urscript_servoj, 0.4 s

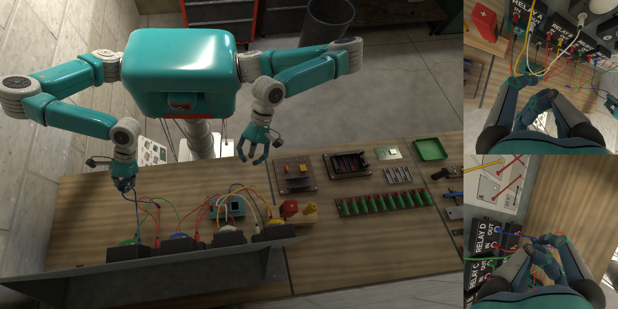R joints 114 50 -91 112 -100 89 111, 492 -161 1105, 54 -27 -80, -72 34 -60, 0, tips 0 22 80, 5 0 121, 0 -7 98, -5 0 122. L joints 125 90 -92 129 -82 66 50, 424 249 1194, 58 -18 -80, 76 -24 60, 0, tips 0 -22 80, 15 0 123, 0 7 98, -15 0 123. Torso joints 443. Base. Camera 712 187 1860, -42 1 -91, 0 100 1
servoj([1.9934, 0.8711, -1.5866, 1.9626, -1.7518, 1.5491, 1.9333]) # right
rq_move(255) # right
set_thumb([0.000, 0.022, 0.080]) # right
set_index([0.005, 0.000, 0.121]) # right
set_middle([0.000, -0.007, 0.098]) # right
set_ring([-0.005, 0.000, 0.122]) # right
servoj([2.1862, 1.5702, -1.6030, 2.2539, -1.4264, 1.1574, 0.8799]) # left
rq_move(255) # left
set_thumb([0.000, -0.022, 0.080]) # left
set_index([0.015, 0.000, 0.123]) # left
set_middle([0.000, 0.007, 0.098]) # left
set_ring([-0.015, 0.000, 0.123]) # left
set_torso([0.443])
set_base([0.000, 0.000, 0.0000])

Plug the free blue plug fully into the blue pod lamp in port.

servoj([1.9582, 0.9144, -1.5702, 1.9543, -1.7747, 1.4574, 1.7622]) # right
set_thumb([0.000, 0.024, 0.085]) # right
set_index([0.002, 0.000, 0.120]) # right
set_middle([0.000, -0.016, 0.087]) # right
set_ring([-0.002, 0.000, 0.120]) # right
set_thumb([0.000, -0.023, 0.085]) # left
set_middle([0.000, 0.017, 0.087]) # left
set_base([0.000, 0.000, -0.0002])
